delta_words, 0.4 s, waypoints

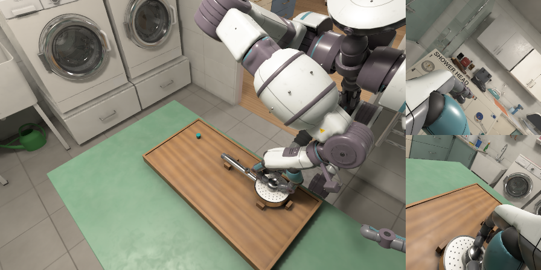R 178 622 397, -5 100 1, -86 -5 52, 13, tips 25 34 133, 26 80 135, 9 56 79. L 251 425 102, -94 19 27, 28 7 96, 119, tips 21 13 152, 30 -130 154, 6 -130 154. Camera 701, -3 71 70, 100 5 0

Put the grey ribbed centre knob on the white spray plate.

R right 2 tipaway 1 cw 8 open 1t500499500i500501500m500500500 L right 0 tipaway 0t500500500
